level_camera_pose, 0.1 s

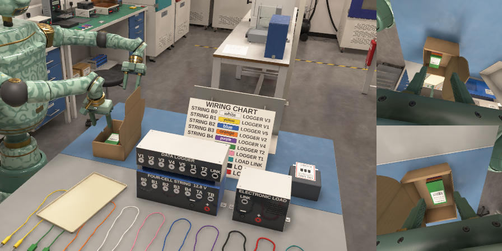R -328 733 1379, 6 97 25, -98 1 20, 58. L -245 676 1662, -12 81 -57, 98 0 -20, 50. Base. Camera 893, 2 46 89, 100 -5 0
R418683595506597525402501520058 L439669665488581443598500480050 B500500500

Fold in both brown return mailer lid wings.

R417677583508591540402500520054
